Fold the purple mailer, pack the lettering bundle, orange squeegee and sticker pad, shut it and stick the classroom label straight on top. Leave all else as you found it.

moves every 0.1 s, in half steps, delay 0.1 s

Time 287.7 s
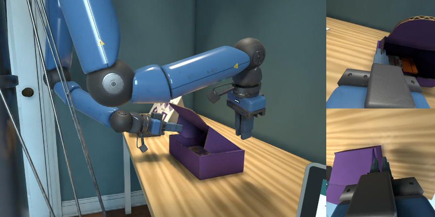C509 R557545404507594533536528411012e478504363 L516553457592519535536499407002e397505464

R494514593495488538500
R486514600495490532500
R483516602494490528500
R479520600495490525500
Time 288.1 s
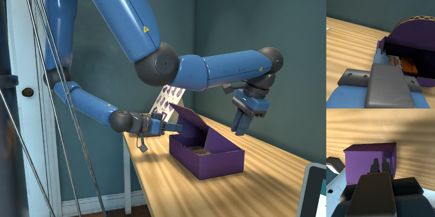C509 R557548424476593528534535413012e498494375 L516552457592519535536499407002e397505464

R472524585498494517500
R467528566
R475528542501500502500
R487526519500500500500
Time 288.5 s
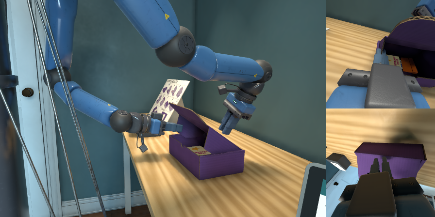C509 R551553443463589524533538414012e506484388 L516553457592519535536499407002e397505465

R495518507
hold
hold
R500504500
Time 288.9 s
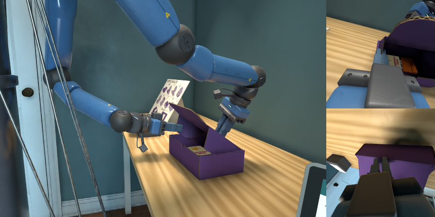C509 R550556446462589524533537413012e507483390 L516552457592519535536498407002e397505464

hold
L500502500500500500510
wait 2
L500500500
hold
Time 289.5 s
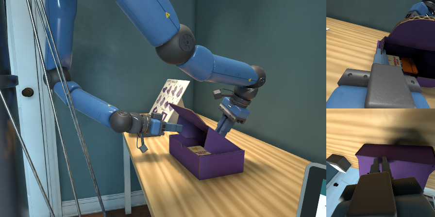C509 R550556446462589524533537413012e507483390 L516553457592519535536499407006e397505464

hold
hold
hold
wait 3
L490498498
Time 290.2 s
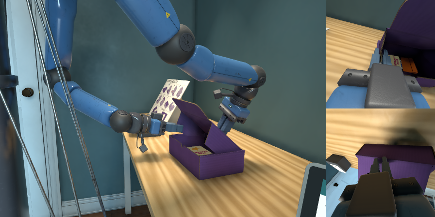C509 R550556446463590524533537414012e507483390 L516553457592519535536499407012e397505464

L479494494
L465490490
L451486488
L451484519498500501500
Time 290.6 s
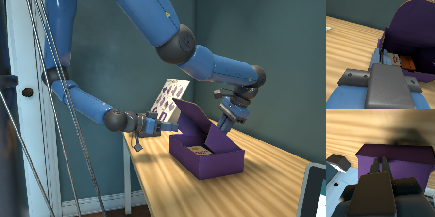C509 R550556446463589524533537414012e507483390 L510551455592519535536498407012e394504467

L461486560497500503500
L476486559491502508500
L487480531483506517500
L495476512480508519500
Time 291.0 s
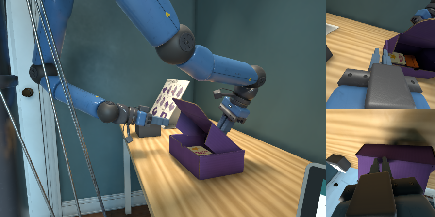C509 R550556446463590524533537413012e507483390 L503548465591526533535495406012e382500469

L499476506480508517500
L501478502481508515500
L500480497481508515500
L500480497483506514500
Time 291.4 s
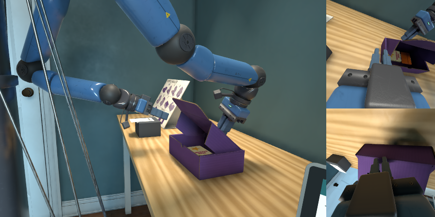C509 R550556446463590524533537414012e507483390 L502543466588542522531485406012e374497462

L500480497481506515500
L500478497480508519500
L501474494477510522500
L501472492474512522500
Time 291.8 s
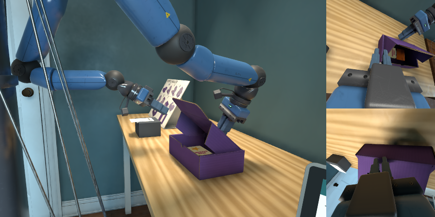C509 R550556446463590524533537414012e507483390 L502537466583555511529475408012e374497455

L500464490469514525500
L498456488463514531500
L498454488460516533500
L497454490461516535500
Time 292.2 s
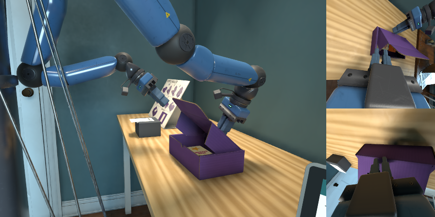C509 R550556446463590524533537414012e507483390 L502530464572569491527461412012e384501448

L496456493466514531500
L496462495472512526500
L497480497483506517500
hold
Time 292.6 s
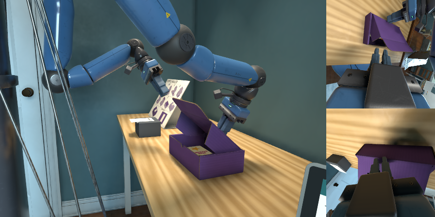C509 R550556446463589524533537413012e507483390 L501520462553577465528445421012e403506451

L500500500498500501500
L500500500
L504498499
L521488501503502503500
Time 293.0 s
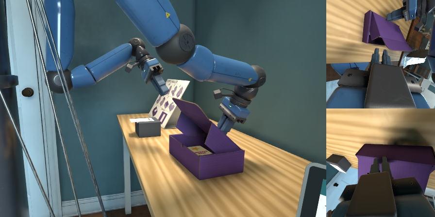C509 R550556446463590524533537414012e507483390 L501520462551578463529444422012e405506452

L537478495504502507500
L547480469506502508500
L547488441508502506500
L539496424508502506500
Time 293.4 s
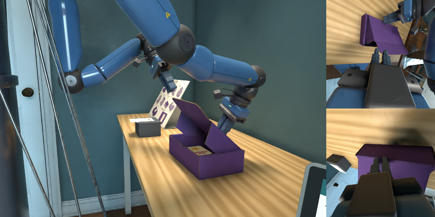C509 R550556446463590524533537413012e507483390 L509516457546581465530448420012e414507456

L527504423507502505500
L505518444508502504500
L482530466508500504500
L465540480511500504500
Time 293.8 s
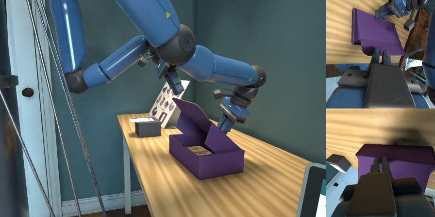C509 R550556446463589524533538414012e507483390 L514517443543585469531454417012e419507457

L460546486515500506500
R499508498 L463554486516500507500
R502512499500502500500 L466560487518500506500
R503516500 L470564489519500508500
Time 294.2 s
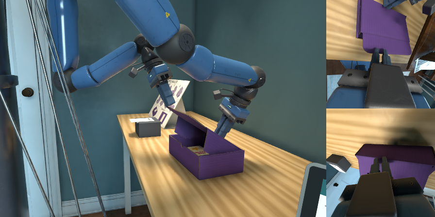C509 R550557446462589524533537413012e507483390 L505529439539590480533466412012e410507457

R503518500 L475564492520500512500
L481566495519502513500
R504512499502502499500 L483568496516502513500
L489566496511502514500
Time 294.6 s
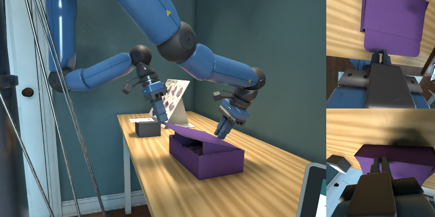C509 R550558446462589524532537413011e508482390 L499544437532595494534483408012e405506459

L493562498509500514500
L497556500505500512500
L499552498499502508500
L500548500498502507500
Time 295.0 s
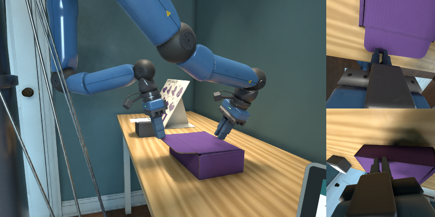C509 R550558446462589525532538413011e508482390 L497557436523597499535491407012e407507459

L501546502498500507500
L501544502497500505500
L500544500497500505500
L500544500498500507500
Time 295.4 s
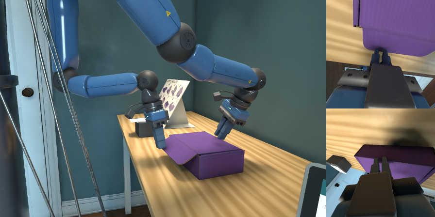C509 R550558446462589525532538413011e508482390 L497566437520598498535491407012e409507458

L500540500498500507500
L501526502
hold
hold
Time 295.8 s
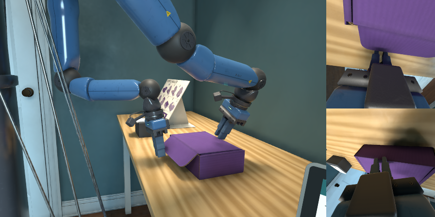C509 R550558446463589525532538413011e508482390 L497572436516599497535491407012e410507458

hold
R499512498 L514490507
R499514498 L526482512
L530472511
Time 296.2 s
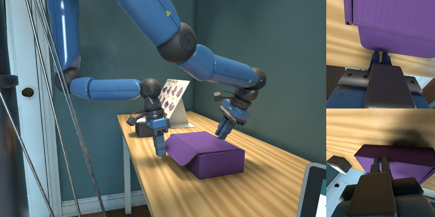C509 R551558446463590526532538413011e508482390 L498571437516599497535491407012e411507458

L530466509
L528462508
L526460510
L525462508
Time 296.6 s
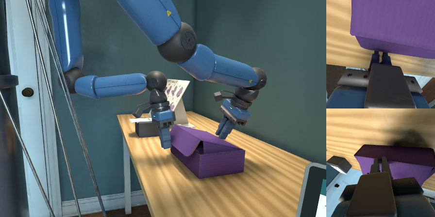C509 R551558446463590525532538413011e508482390 L503565439516599497535491407012e415507457

L528464508
L529472510
L532480510500502500500
L530494511498502501500
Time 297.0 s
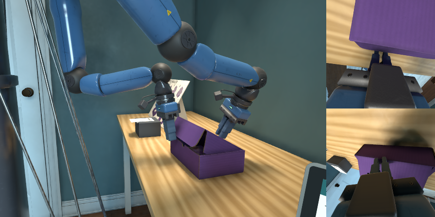C509 R551557446463589525532538413011e508481390 L507558441516599497534491407012e419507456

L527504511497500503500
L519512508
L511518504500498503500
hold
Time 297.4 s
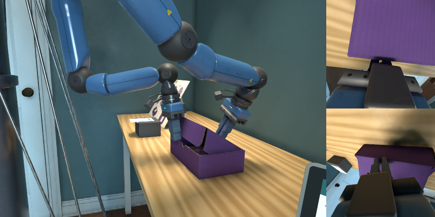C509 R551557446463589525532538413011e508481390 L511559442514599495534491406012e424507456

hold
R496500498498502501500
R496478498
R483464488500504500500 L507516502499500498500
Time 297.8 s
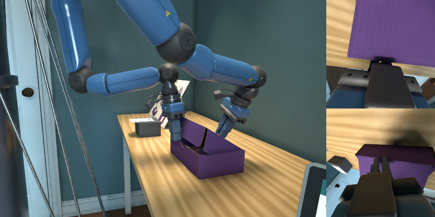C509 R550556446464590525532537413012e508482390 L511559442513599496535491407012e425507455

R471454477503504495500
R459456466502504493500
R455460464502504493500
R460476471503504495500
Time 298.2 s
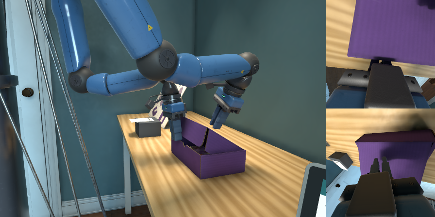C509 R543546441469591528531537412012e496493383 L512559442514599496534491407012e425507455

R468494477502502496500
R483512486
R492526494500500500500
R496530498
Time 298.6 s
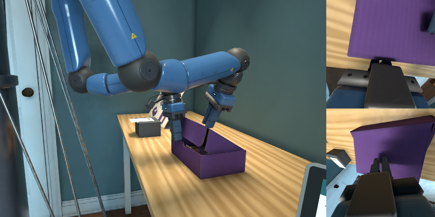C509 R537545436472591529531538412012e487499377 L512559442514599496534491407012e425507455

R493536498502502499500 L501514502
R493538498500502497500 L494504499500502497500
R493534498501502494500 L486492501502502493500
R496524498504504492500 L478480511502500490500
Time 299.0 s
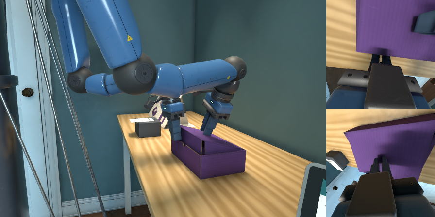C509 R535552436474592530530537412012e484500375 L511559442515599497533492406012e424507456

R496522498505506488500 L471472521503500485500
R496520498504506486500 L461470540505500481500
R496520498504504489500 L455474558506498479500
R499522498502504490500 L460480556506498482500
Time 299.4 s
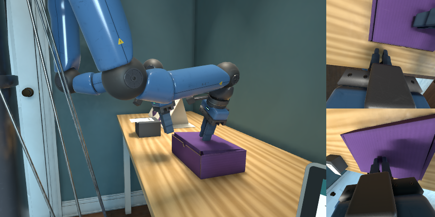C509 R535556435483592534530538412012e479503372 L503553449527596500533490406012e411507457

R500522500502504493500 L470486543507498486500
R500516500502502496500 L486492524
L496498508502500499500
hold
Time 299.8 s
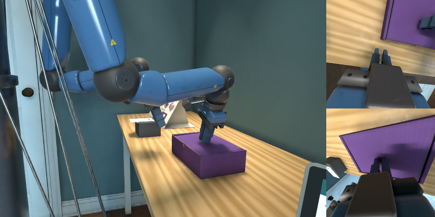C509 R535558435488593536531538413011e475504370 L498550457535593503533491406012e398505457

hold
hold
hold
L506502501
L506504501
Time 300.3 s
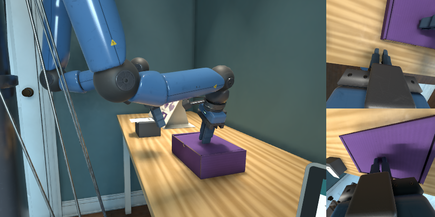C509 R535558435488593536530538413011e475504370 L498550457535594503533491406012e398505457

hold
hold
hold
R502492499
R506474495499496498500
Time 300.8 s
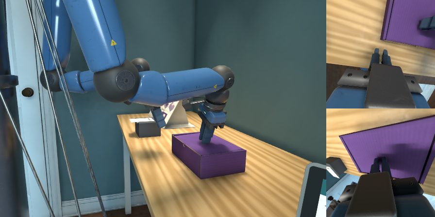C509 R535558435488593536530538413011e475504370 L498551457535594503533491406012e398505457

R522468482494484489500 L503500500
R537474467489472480500
R545482460487466475500
R548486458486464473500
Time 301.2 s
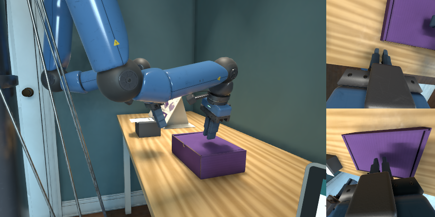C509 R539553431492595530543531415012e477503370 L499551457535594503533491406012e399506457

R550488457486464473500
R548490458484466474500
R545490463485470476500
R536490471489474480500
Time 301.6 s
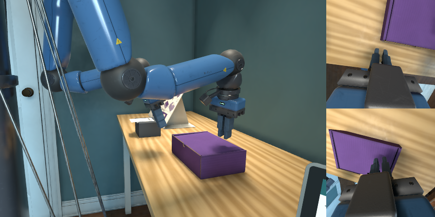C509 R550550422504598519569511428012e479503370 L499551457535594503533491406012e399506457

R520494483494484489500
hold
hold
hold
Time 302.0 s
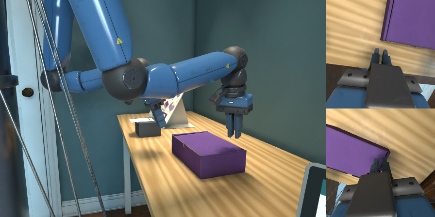C509 R555549418511598515578501437012e479503370 L498551457535594503533491406012e399506457

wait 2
R502500499 L503500500 B499501499
R507500499 L507500499 B497502499
R513500500 L509500498 B495504498
R514498499 L512498498 B493506498
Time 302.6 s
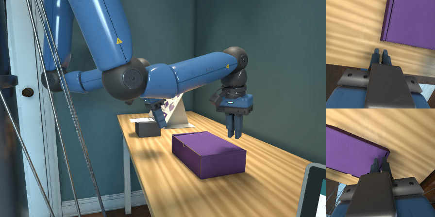C509 R555549417511598515578501437012e479502370 L499551457535594503533491406012e399506457

R517498499 L516498497500498500500 B492507497
R521498501500498497500 L520500496 B491508497
R523498499 L522500495500498500500 B490508497
R526500497500498500500 L525498495 B489509496
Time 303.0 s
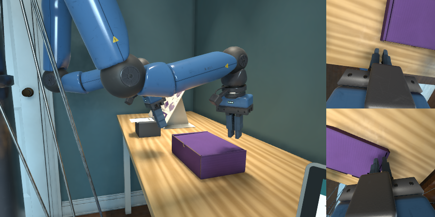C509 R555549418512598515578500437012e478501372 L499551457535594503533491406012e399506459

R529500497 L525500495 B488509496
R527500498 L525500495500498500500 B488510496
R524498498500498500500 L522498495 B489509496
R523498499 L522498495 B490509496
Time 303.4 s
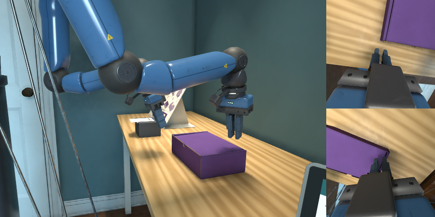C509 R555549417512598515578500437012e476499375 L499551457535594503533491406012e399507461

R523500499 L522500495 B491508497
R522500498 L520502496500498500500 B492507497
R517500499500498500500 L516500497 B493505498
R512500498 L510498497 B495504498
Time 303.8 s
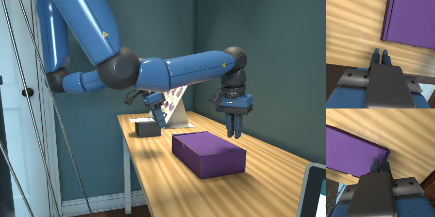C509 R555549418512598515577500437012e475497377 L498551457535594503532491406012e399507463

R506500498 L506498498 B497503499
R503500500
hold
hold
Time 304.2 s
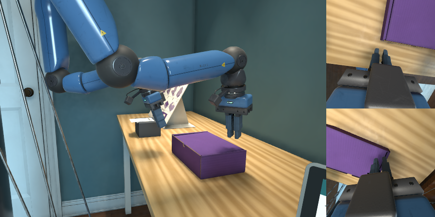C509 R555549417511598515578500437012e474496378 L498551457535594503532491406012e399507463

hold
L500500500
hold
hold
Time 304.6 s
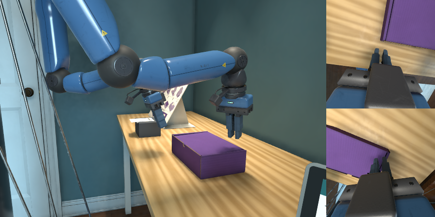C509 R555549418511598515578501437012e475496378 L499551457535594503532491406012e399507463

hold
hold
R500500500500500500518 L488498517490504500523
L476496537477506501500
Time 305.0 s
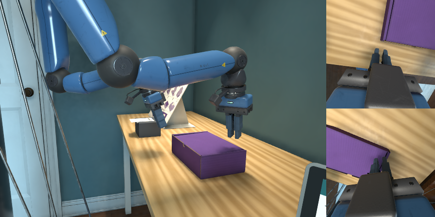C509 R555549418511598515578500437012e475496378 L498551457535594502532490406012e399507463

L462496557464506501500
L452494571456508497500
L449492576454504491500
L451490576453496487500
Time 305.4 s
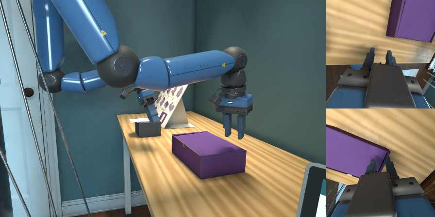C509 R555549418512598515578500437030e475496378 L490550471536590474527463411035e394507462

L449490576455490483500
L443488578457484479500
L438488579457476476500
L434488580458468475500
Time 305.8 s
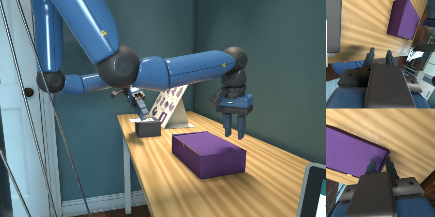C509 R555549418511598515578501437030e475496378 L479547486549573451526435428035e394507458

L430492581460462473500
L426496579458458475500
L425500575458460477500
L426502574459464479500
